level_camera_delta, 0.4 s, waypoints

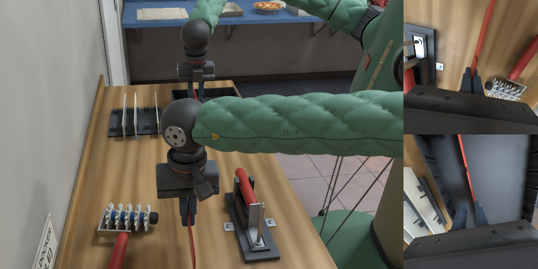R -16 506 1058, -1 100 -1, 99 1 15, 20. L -23 505 523, 0 100 0, -99 0 -13, 2. Camera 1436, 0 52 86, 100 -1 0

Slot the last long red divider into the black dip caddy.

R409481487500500500500 L501394519500500499498
